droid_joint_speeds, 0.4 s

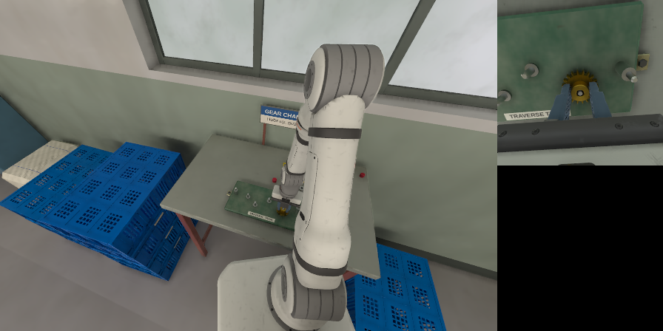R joints 9 28 142 0 10 16, 376 -53 45, 0 0 -100, -43 -90 0, 25. Torso joints 573. Base. Camera 2 141 753, 67 -8 -74, -11 -99 0

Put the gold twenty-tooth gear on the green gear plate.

[0.00, -0.01, 0.00, 0.00, 0.01, 0.00, 0.63, 0.000, 0.000, 0.000, 0.000]
